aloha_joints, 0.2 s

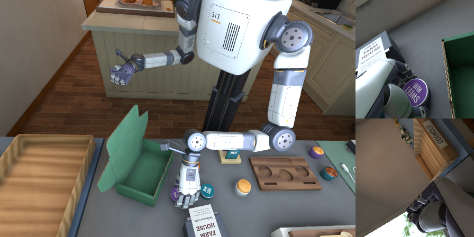R joints -26 16 19 120 -68 32 -110, 451 -288 277, 56 53 64, 76 -2 -65, 0, tips 14 39 123, 21 48 125, 4 50 125, -12 51 122, -28 53 109. L joints 18 24 -42 97 -10 -84 94, 545 193 17, 18 -11 -98, -66 -75 -4, 49, tips 15 -14 125, 21 -78 126, 4 -77 125, -12 -71 122, -27 -73 109. Torso joints 838. Base. Camera 790 342 696, -56 -44 -70, -67 73 8
[0.315, 0.412, -0.731, 1.692, -0.174, -1.465, 1.645, 0.51, 0.015, -0.014, 0.125, 0.021, -0.078, 0.126, 0.004, -0.077, 0.125, -0.012, -0.071, 0.122, -0.027, -0.073, 0.109, -0.460, 0.271, 0.338, 2.098, -1.182, 0.564, -1.924, 0.00, 0.014, 0.039, 0.123, 0.021, 0.048, 0.125, 0.004, 0.050, 0.125, -0.012, 0.051, 0.122, -0.028, 0.053, 0.109, 0.838, 0.000, 0.000, 0.000]

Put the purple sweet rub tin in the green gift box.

[0.343, 0.438, -0.735, 1.765, -0.130, -1.523, 1.604, 0.35, 0.016, -0.032, 0.122, 0.020, -0.067, 0.124, 0.004, -0.071, 0.124, -0.012, -0.071, 0.122, -0.027, -0.073, 0.109, -0.485, 0.280, 0.309, 2.109, -1.154, 0.547, -1.818, 0.00, 0.015, 0.042, 0.122, 0.021, 0.049, 0.125, 0.004, 0.049, 0.125, -0.012, 0.051, 0.122, -0.028, 0.052, 0.109, 0.837, 0.000, 0.000, 0.000]
